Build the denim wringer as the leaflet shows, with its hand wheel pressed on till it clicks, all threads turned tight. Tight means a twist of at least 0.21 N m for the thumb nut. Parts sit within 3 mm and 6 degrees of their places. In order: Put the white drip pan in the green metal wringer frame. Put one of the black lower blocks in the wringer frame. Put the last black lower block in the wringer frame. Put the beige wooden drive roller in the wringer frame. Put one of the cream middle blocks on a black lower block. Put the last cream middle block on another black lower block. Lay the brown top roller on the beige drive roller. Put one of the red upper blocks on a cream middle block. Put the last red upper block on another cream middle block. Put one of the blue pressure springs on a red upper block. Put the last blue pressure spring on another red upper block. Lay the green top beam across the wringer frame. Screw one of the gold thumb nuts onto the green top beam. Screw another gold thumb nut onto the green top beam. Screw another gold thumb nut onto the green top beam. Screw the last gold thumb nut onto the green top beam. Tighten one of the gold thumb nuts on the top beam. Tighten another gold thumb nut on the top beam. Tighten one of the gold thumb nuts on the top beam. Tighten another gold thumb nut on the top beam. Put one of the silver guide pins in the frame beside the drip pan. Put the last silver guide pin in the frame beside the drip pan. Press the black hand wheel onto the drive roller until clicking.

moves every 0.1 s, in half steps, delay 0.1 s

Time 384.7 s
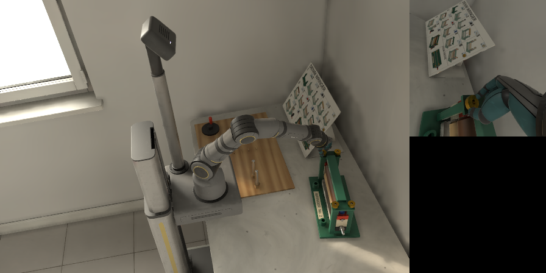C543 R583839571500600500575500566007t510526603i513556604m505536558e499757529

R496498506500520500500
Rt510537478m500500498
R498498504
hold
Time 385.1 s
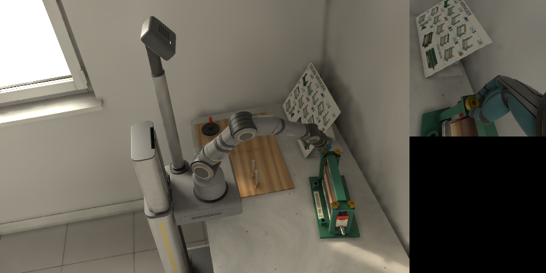C543 R583839571500600500581500559007t508526603i513555604m505536556e498756531

Rm500501498
hold
R500500500
hold
Rt511537479m500501500
R498498504
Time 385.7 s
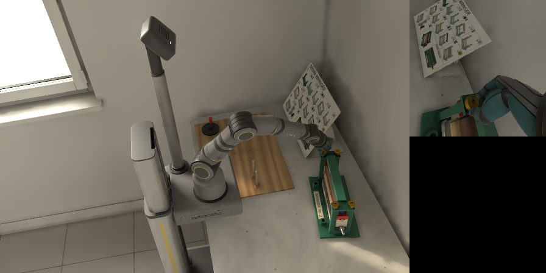C543 R583839571500600500581500558006t509527603i513555604m505537553e498756531

hold
R496498506500500500500t508527488i505472487
R494498508500504500500t502509498i501491498
R494498510500508500500t500499500i500501500
R494500510500512502500i500501500
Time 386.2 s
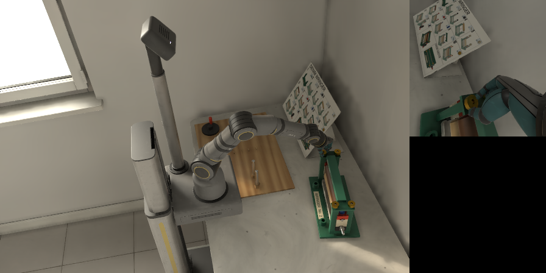C543 R583839571500600500582500557009t509525604i513556605m505538553e498756532

R496500508500516502500t501499500i500501500
R498500504500520500500t502499500i500501500
R498498502500524500500t503493500i500506500m500499502
R498498502500526500500t505491500i500509500m500499505
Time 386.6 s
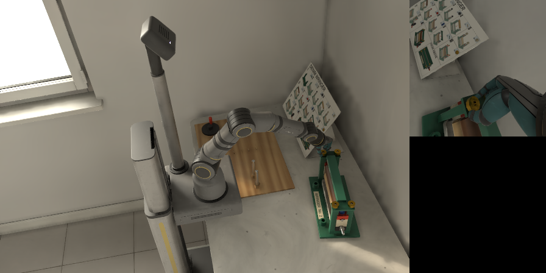C543 R583839572500600500587500550014t507522604i512558605m505538553e497754535

R500498500500526500500t506491500i500507500m500498506
R502498500500520500500t503496500i500502500m500499506
Rt501500501i500498500m500500504
Rm500501503
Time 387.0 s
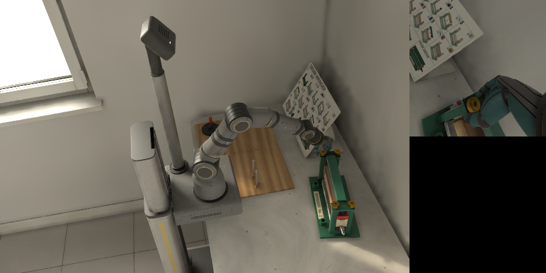C543 R582839572500600500592500538024t513514604i512565605m505536560e495753540

hold
Rm500500501
hold
R500500498500502500500t500505500i500496500
hold
R500500498500504500500t500505500i500496500
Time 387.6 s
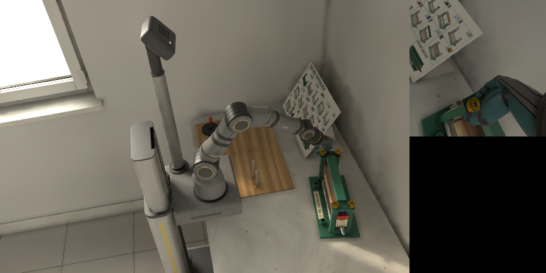C543 R582839572500600500593500537021t513516605i512563605m505536562e495753541

Rt500505500i500496500
Rt500505500i500496500
R500500500500502500500t500505500i500496500
Rt500500499i500496500
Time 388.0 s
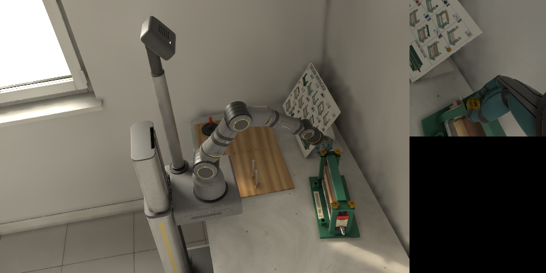C543 R582839572500600500594500535013t513521605i513558605m505536562e494752541

R500498500500504500500t501510497i502491498
Rt503526490i504475491m500500498
Rt505539480i507464480m500500497
R500498500500506500500t505540477i507462477
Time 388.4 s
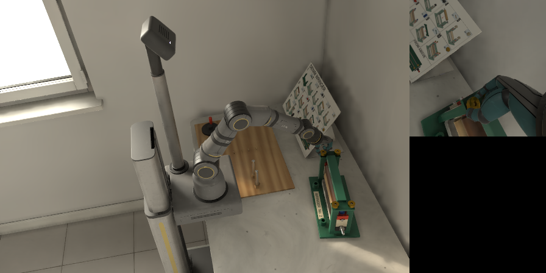C543 R582839572500600500594500534010t513523604i513556605m505536562e494752542

R500498498500512500500t506541477i508462477m500500497
R502498498500514500500
Rm500500497
Ri508462476
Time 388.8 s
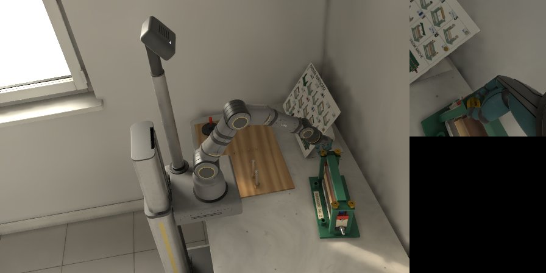C543 R582839572500600500595500530009t512524604i513556605m505536558e493752544

hold
Rm500500498
hold
R500498498500504500500
R500498498500512500500t508541476i508462477m500501498
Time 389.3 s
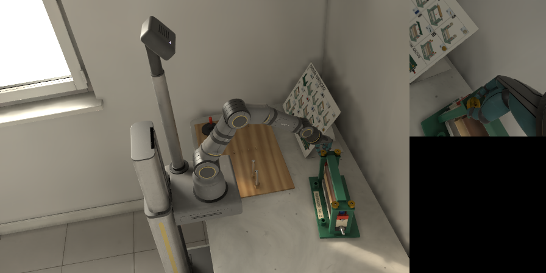C543 R582839572499600500596500528009t512524604i513555605m505537555e493752545

R500500498500522500500
R500498498500530500500
R502498498500534500500
R502498496500536500500
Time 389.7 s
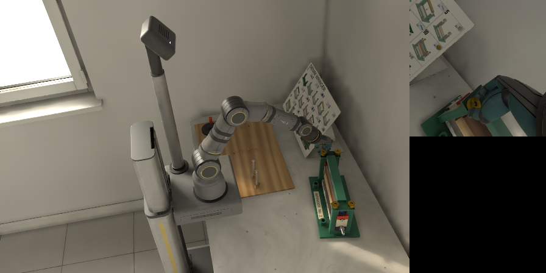C543 R582839572499600500599501516009t510524604i513555605m505538553e492752548

R502498496500534498500
R502498496500528498500
R500498494500520500500
R502498494500516500500t515541476
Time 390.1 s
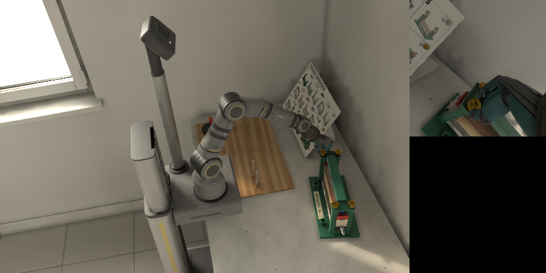C543 R582839573500600500600500501009t507525604i514555605m505538553e490752555

R500498494498514500500
R500498494498514500500
R500498494500512500500
R500498494500512500500
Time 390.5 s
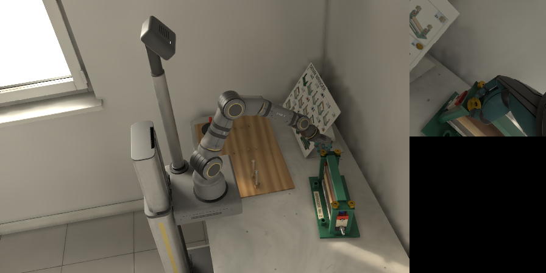C543 R582839573500600500600500492009t507525604i514555605m505538553e490752558

R500498494500512500500t516541475
R500498494500514500500
R500498494500514500500
R500498498500498500500
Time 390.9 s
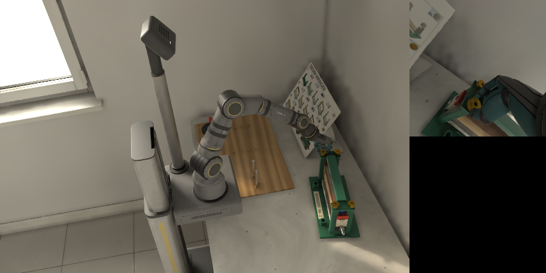C543 R582839573500600500599500487009t507525604i514555605m505538553e489753560

hold
Rt517541475i507463477
hold
hold
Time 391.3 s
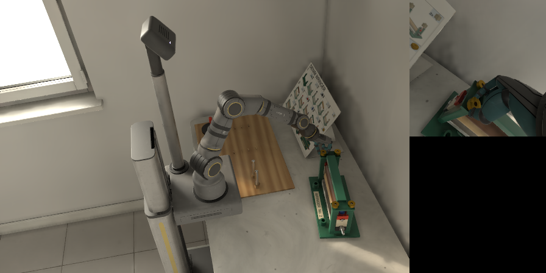C543 R582839573500600500599500488009t508525604i514555605m505538553e489753560

R500498494500506500500
R500498492500512500500
R500496492500516500500
R500496492500518500500
